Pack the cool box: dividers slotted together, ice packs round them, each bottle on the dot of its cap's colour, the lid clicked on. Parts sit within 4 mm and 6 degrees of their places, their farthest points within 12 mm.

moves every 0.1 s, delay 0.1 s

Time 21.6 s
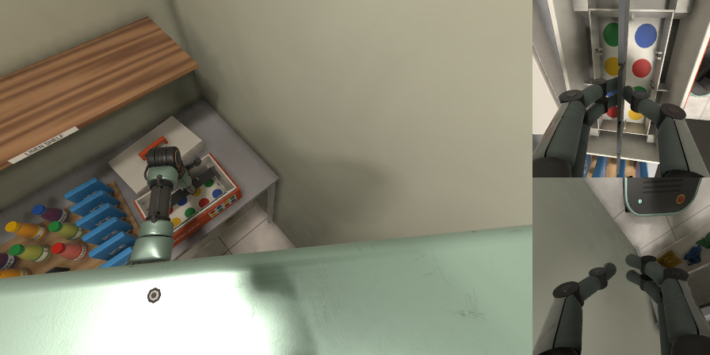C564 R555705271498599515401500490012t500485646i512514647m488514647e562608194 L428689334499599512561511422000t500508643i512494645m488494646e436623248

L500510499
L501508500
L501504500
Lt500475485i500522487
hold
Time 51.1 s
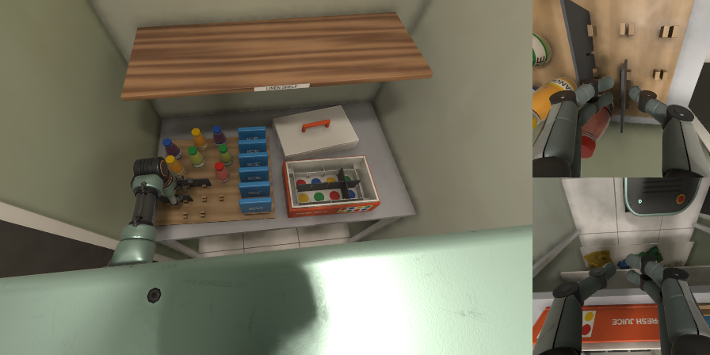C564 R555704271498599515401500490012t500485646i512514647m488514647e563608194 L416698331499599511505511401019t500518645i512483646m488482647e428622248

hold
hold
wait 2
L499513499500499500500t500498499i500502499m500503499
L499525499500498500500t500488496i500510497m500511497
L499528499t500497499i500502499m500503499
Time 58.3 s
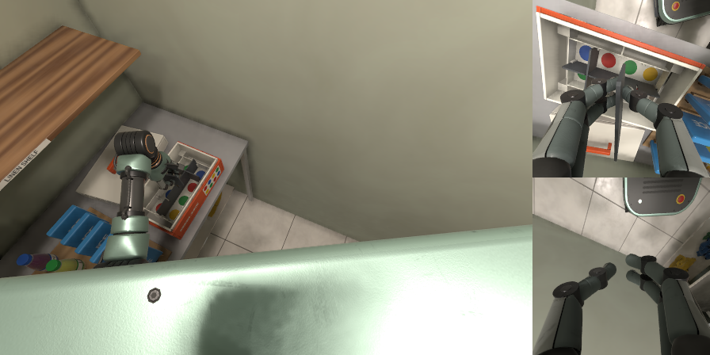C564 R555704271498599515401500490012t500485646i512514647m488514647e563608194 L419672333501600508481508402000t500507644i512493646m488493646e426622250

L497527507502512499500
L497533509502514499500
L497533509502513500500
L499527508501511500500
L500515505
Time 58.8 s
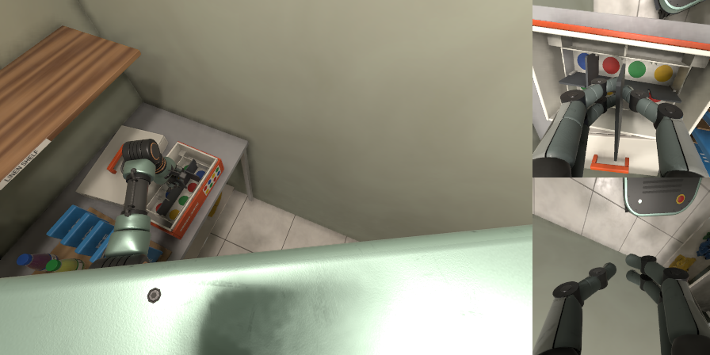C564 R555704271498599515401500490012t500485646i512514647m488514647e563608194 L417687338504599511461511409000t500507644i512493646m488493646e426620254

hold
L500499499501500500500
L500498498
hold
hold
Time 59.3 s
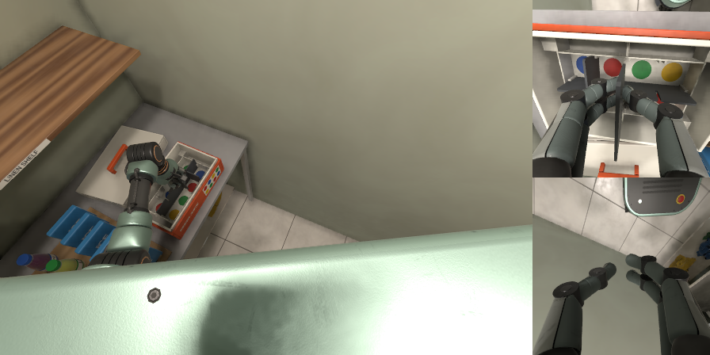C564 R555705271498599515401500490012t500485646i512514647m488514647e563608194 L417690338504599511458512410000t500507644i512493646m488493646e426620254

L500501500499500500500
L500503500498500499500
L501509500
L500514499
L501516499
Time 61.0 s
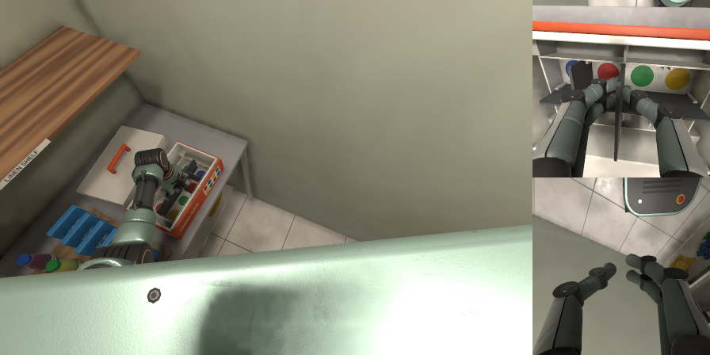C564 R555705271498599515401500490012t500485646i512514647m488514647e563608194 L417700339504599509458510410000t500507644i512493646m488493646e427619258

L501504499
L501502499
L500501498
L500500497
L499500496
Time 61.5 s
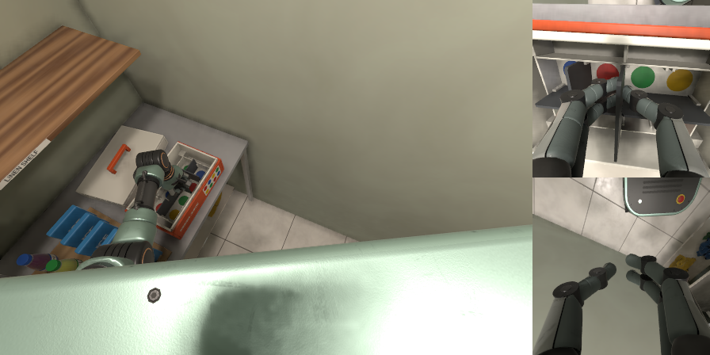C564 R555705271498599515401500490012t500485646i512514647m488514647e563608194 L417701338504599509458510410000t500507645i512493646m488493646e427619258

hold
hold
hold
L501500499
L501500501
L502499502
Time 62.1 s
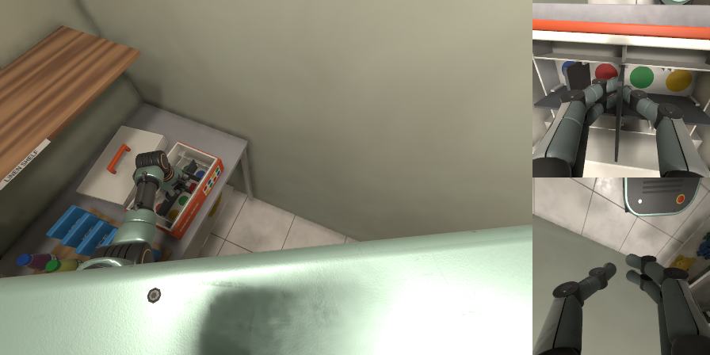C564 R555705271498599515401500490012t500485646i512514647m488514647e563608194 L417702338504599509458510410000t500507645i512493646m488493646e427619258

L502499502
L502499502500501500500
L501499501
L500499499500500500500
L500501498
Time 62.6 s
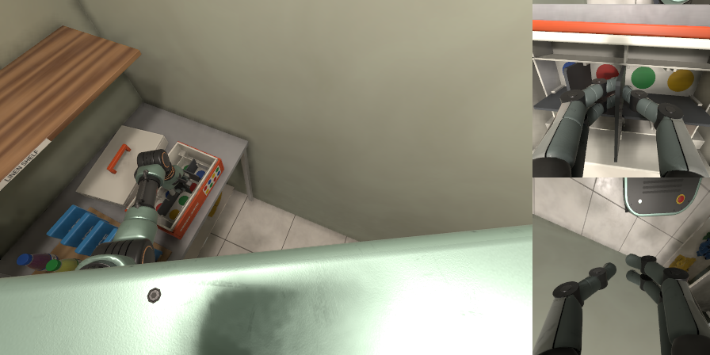C564 R555704271498599515401500490012t500485646i512514647m488514647e563608194 L418702339504600509458510410000t500507645i512493646m488493645e427619259

L500503498501500501500
L500504498
L500504498
L500505499
L500505499
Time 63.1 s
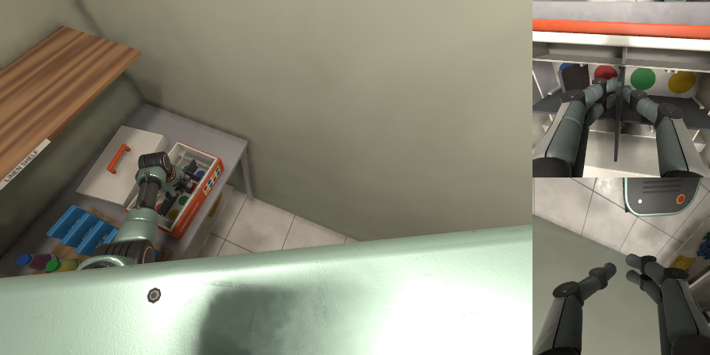C564 R555704271498599515401500490012t500485646i512514647m488514647e563608194 L417705338503600509458510410000t500507645i512493646m488493646e428619259

L500505499
L500505499
L500504499
L500504499
L501505499
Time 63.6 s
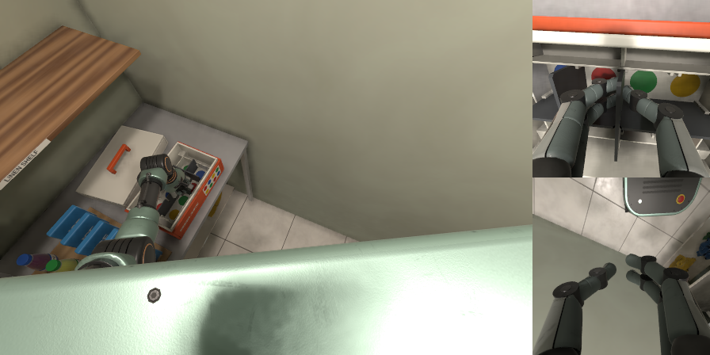C564 R555705271498599515401500490012t500485646i512514647m488514647e563608194 L417708338503599509458510410000t500507645i512493646m488493646e428618261

L501505499
L500503499
L500501499
hold
hold
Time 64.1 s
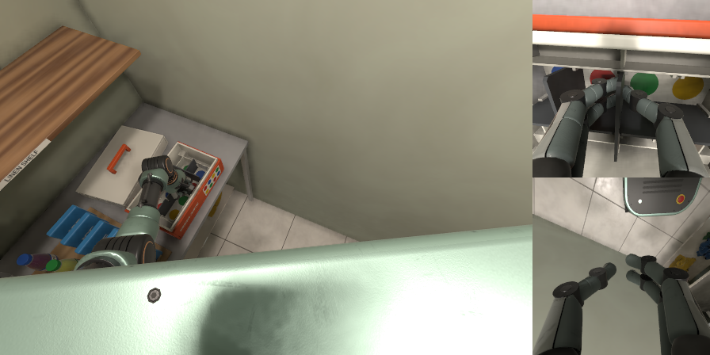C564 R555705271498599515401500490012t500485646i512514647m488514647e562608194 L417709339503599510458510410000t500508645i512493646m488493646e428618262

L500500499t500479489i500519490m500518491
Lt500494498i500506498m500506498
Lt500501500i500499500m500499500
L500499499t500502500i500498500m500498500
L500492499t500503499i500497499m500497499
L500484499t500504500i500496500m500496500
L500475499t500508500i500492500m500492500
L500471497m500493501
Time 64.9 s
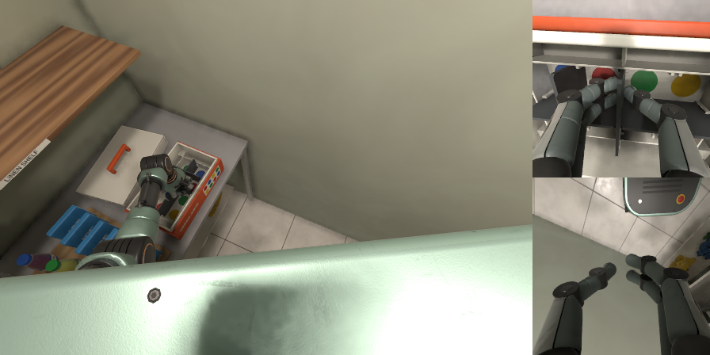C564 R555704271498599515401500490012t500485646i512514647m488514647e563608193 L417705338503600509457510410007t500513645i512489646m488489646e428619258

L496470493500498501500
L492471485501495503500
L484474472502491505500
L478477460502488506500
L473481452503486507500
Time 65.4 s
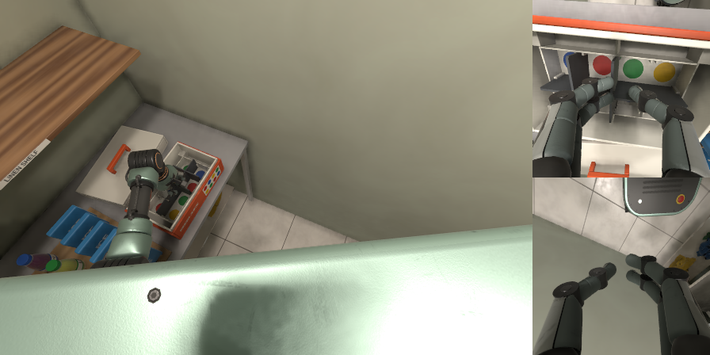C564 R555705271498599515401500490012t500485646i512514647m488514647e562608193 L412691330498599511465510407018t500519645i512483646m488483646e424622243

L472485451503485507500
L471487450503484507500
L470489451503484507500
L470490451502485508500
L469491451502485508500
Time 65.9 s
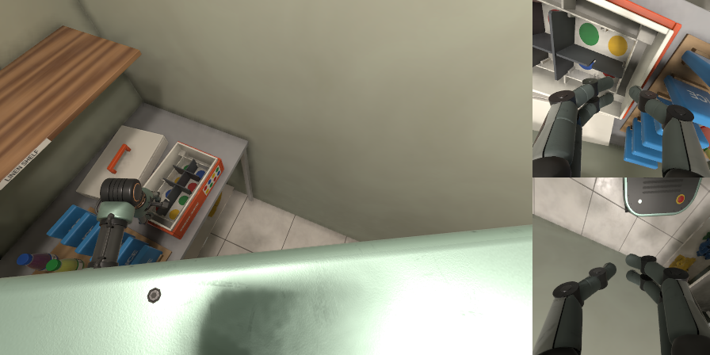C564 R555704271498599515401500490012t500485646i512514647m488514647e563608194 L397684306482597514490512401019t500519645i512483646m488483646e410618217

L469492452502485507500
L469493452502485506500
L468495452502485506500
L467497453502485506500
L467501453502485505500
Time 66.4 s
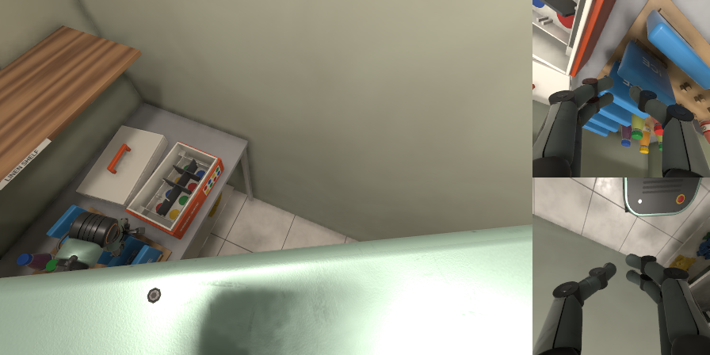C564 R555704271498599515401500490012t500485646i512514647m488514647e563608194 L381680281467594511515516402019t500519645i512483646m488483646e390598199

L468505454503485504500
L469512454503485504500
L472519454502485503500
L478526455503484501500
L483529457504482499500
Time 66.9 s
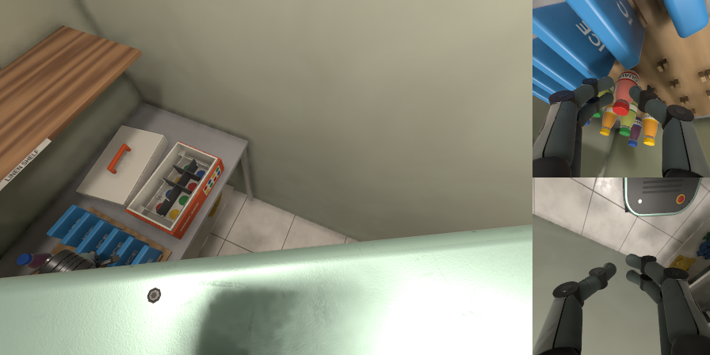C564 R555704271498599515401500490012t500485646i512514647m488514647e563608194 L365686257459591505538522410019t500519645i512483646m488483646e380582193

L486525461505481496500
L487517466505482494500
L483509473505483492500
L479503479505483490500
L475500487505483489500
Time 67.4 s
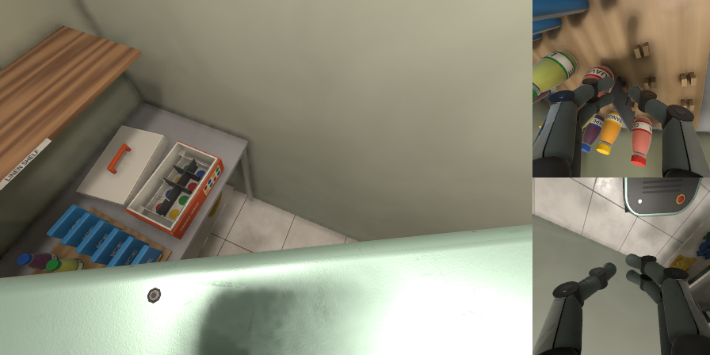C564 R555704272498599515401500490012t500485646i512514647m488514647e563608194 L356696239467594501567524429019t500519645i512483646m488483646e376575193

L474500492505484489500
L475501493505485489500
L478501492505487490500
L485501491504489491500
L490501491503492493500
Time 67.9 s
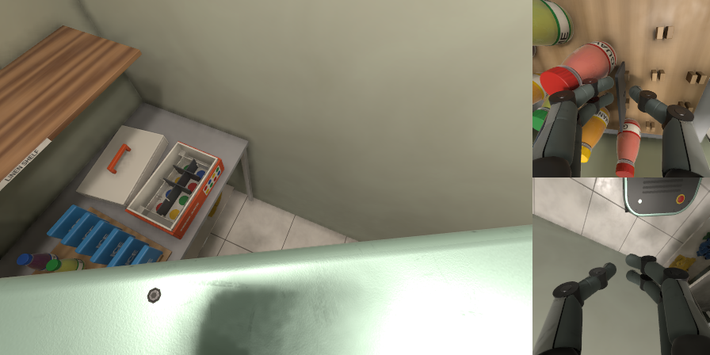C564 R555704271498599515401500490012t500485646i512514647m488514647e563608194 L344697234485599503586515451019t500519645i512483646m488483646e371570199

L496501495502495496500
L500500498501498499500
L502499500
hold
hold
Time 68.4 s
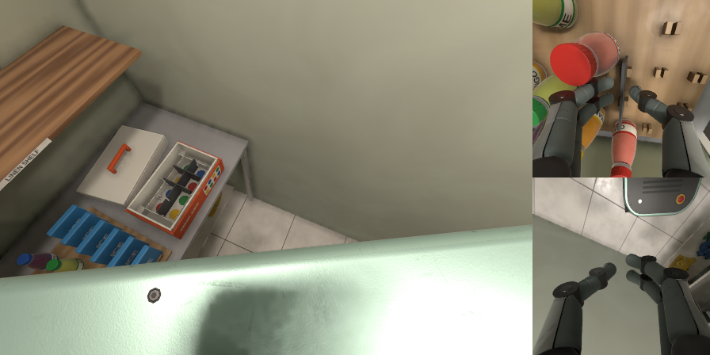C564 R555704271498599515401500490012t500485646i512514647m488514647e563608194 L342698233490599505590512457019t500519645i512483646m488483646e371570199

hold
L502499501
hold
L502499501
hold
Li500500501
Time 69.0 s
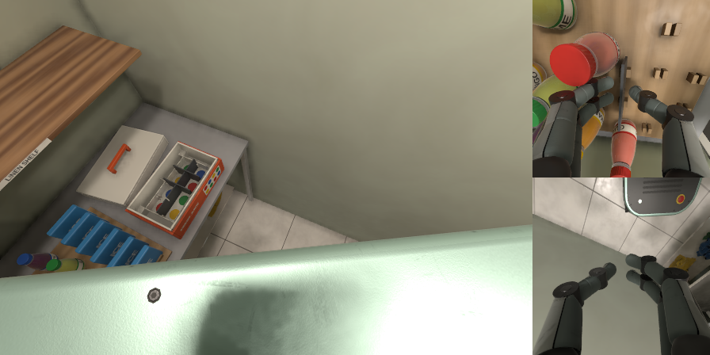C564 R555704271498599515401500490012t500485646i512514647m488514647e563608194 L343698233490599505589512457019t500519645i512483646m488483646e371570199

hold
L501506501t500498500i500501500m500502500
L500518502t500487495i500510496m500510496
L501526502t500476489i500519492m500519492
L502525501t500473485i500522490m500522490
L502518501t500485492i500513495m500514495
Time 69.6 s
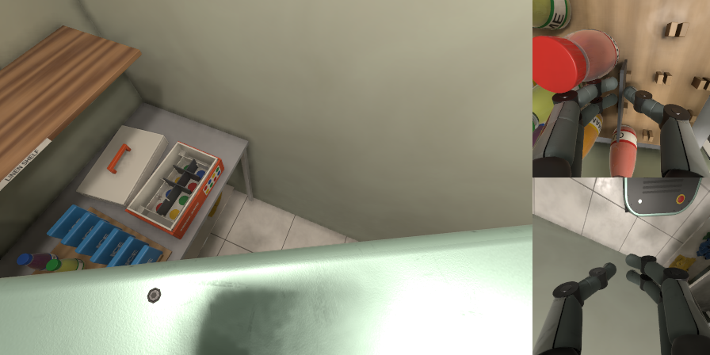C564 R555704272498599515401500490012t500485646i512514647m488514647e563608194 L342705233490599505590511457000t500507641i512491643m488491643e378583197

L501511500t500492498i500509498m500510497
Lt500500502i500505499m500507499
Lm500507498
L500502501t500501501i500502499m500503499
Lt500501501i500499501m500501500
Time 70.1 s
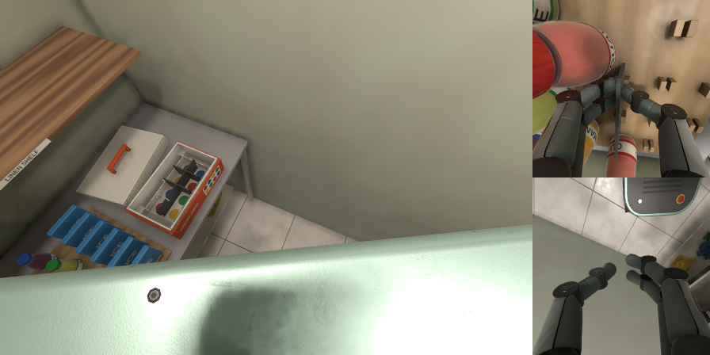C564 R555704271498599515401500490012t500485646i512514647m488514647e563608194 L342709233490599505589512457000t500508643i512491644m488491644e380586197

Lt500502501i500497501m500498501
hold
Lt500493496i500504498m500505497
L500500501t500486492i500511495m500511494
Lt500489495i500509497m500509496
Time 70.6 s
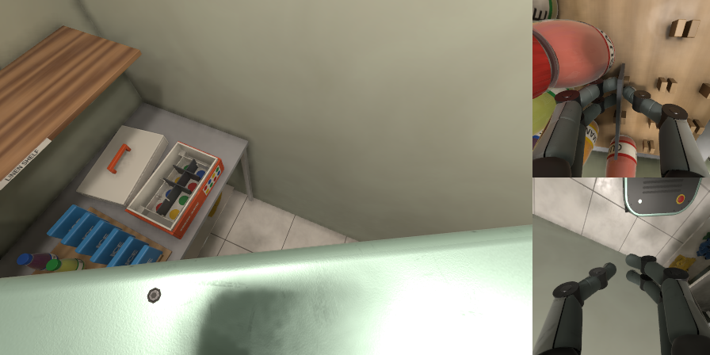C564 R555704272498599515401500490012t500485646i512514647m488514647e563608194 L343709233490599505590512457001t500509642i512491644m488491644e380586197

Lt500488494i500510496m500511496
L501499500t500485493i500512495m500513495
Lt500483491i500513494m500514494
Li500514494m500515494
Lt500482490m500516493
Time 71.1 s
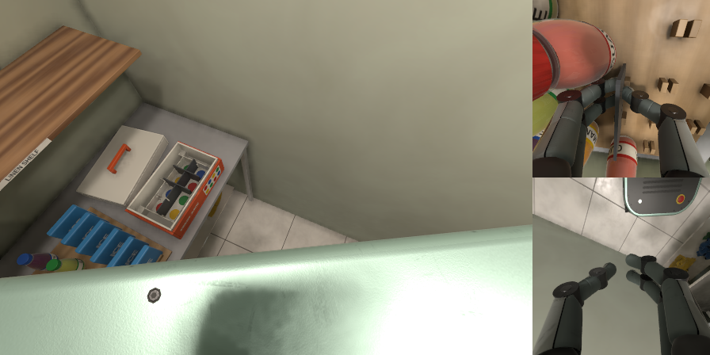C564 R555704271498599515401500490012t500485646i512514647m488514647e563608194 L343710233490599505590512457000t500507642i512492644m488492645e380587197

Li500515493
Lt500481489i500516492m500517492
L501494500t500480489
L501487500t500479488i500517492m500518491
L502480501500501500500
